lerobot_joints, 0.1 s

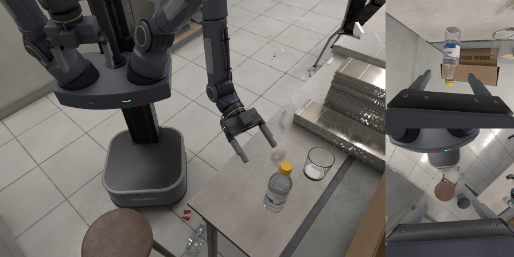R joints -53 30 -7 74 -10 91 48, 372 60 416, 0 0 -100, 0 100 0, 110. L joints 34 32 -8 118 -11 -49 -8, 502 508 172, 82 43 -38, -46 89 0, 92. Torso joints 515. Camera 982 340 824, -67 -2 -75, 3 100 -6
{"right_j1.pos": -53.2, "right_j2.pos": 30.3, "right_j3.pos": -6.8, "right_j4.pos": 74.2, "right_j5.pos": -10.2, "right_j6.pos": 90.5, "right_j7.pos": 48.0, "right_grip.pos": 100, "left_j1.pos": 33.5, "left_j2.pos": 32.4, "left_j3.pos": -8.0, "left_j4.pos": 117.6, "left_j5.pos": -10.7, "left_j6.pos": -48.9, "left_j7.pos": -8.5, "left_grip.pos": 84, "t1.pos": 515.2}

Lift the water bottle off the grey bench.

{"right_j1.pos": -53.2, "right_j2.pos": 30.4, "right_j3.pos": -6.8, "right_j4.pos": 74.1, "right_j5.pos": -10.1, "right_j6.pos": 90.6, "right_j7.pos": 48.0, "right_grip.pos": 100, "left_j1.pos": 33.6, "left_j2.pos": 33.0, "left_j3.pos": -8.0, "left_j4.pos": 117.1, "left_j5.pos": -10.7, "left_j6.pos": -48.9, "left_j7.pos": -8.4, "left_grip.pos": 84, "t1.pos": 515.1}
